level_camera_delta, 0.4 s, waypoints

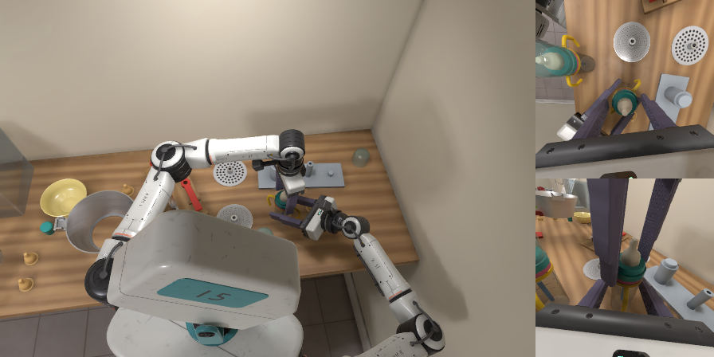R 76 1057 583, -75 45 48, 54 0 84, 66. L 84 998 578, 0 100 0, -32 0 95, 75. Base. Camera 1139, 3 84 54, 100 -3 0

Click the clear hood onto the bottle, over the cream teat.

R556441455500500500500 L464427470 B500500500
